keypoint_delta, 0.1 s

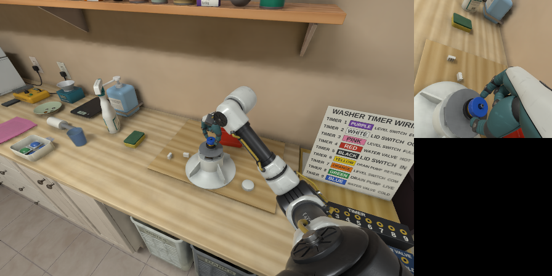R 16 457 535, 0 100 -1, -66 1 75, 22, tips 14 21 124, 15 73 125, 7 44 65, -10 41 58, -22 40 52. Base. Head -35 40. Camera 1537, 0 65 76, 100 0 0

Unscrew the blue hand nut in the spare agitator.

R510500499503501499497500505t500500500i500500500m500500506r500499505l500499504 B500500500
